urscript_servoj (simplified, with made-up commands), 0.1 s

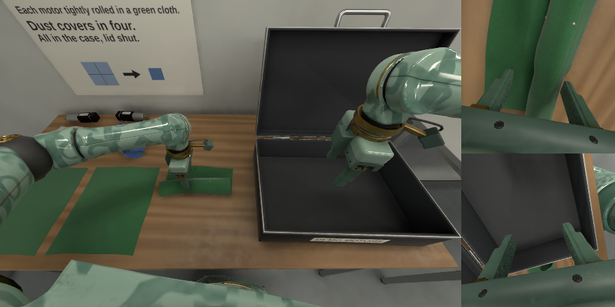R joints 106 50 -96 123 129 -106 16, 399 -197 234, 0 1 -100, -100 0 0, 66. L joints 67 44 -81 104 103 -103 11, 426 204 50, -8 -1 -100, -98 -16 8, 67. Torso joints 339. Base. Head 8 52. Camera 140 11 569, 62 9 -78, 15 -99 0
right: servoj([1.8513, 0.8778, -1.6795, 2.1435, 2.2453, -1.8414, 0.2720])
right: rq_move(103)
left: servoj([1.1695, 0.7700, -1.4157, 1.8208, 1.7957, -1.8001, 0.1904])
left: rq_move(100)
set_torso([0.339])
set_base([0.000, 0.000, 0.0000])
set_head([0.1478, 0.8991])

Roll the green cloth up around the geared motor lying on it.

right: servoj([1.8518, 0.8774, -1.6797, 2.1439, 2.2450, -1.8417, 0.2729])
left: servoj([1.1370, 0.8088, -1.4227, 1.9455, 1.6180, -1.7584, 0.2700])
set_base([0.000, 0.000, -0.0002])
set_head([0.1456, 0.8983])
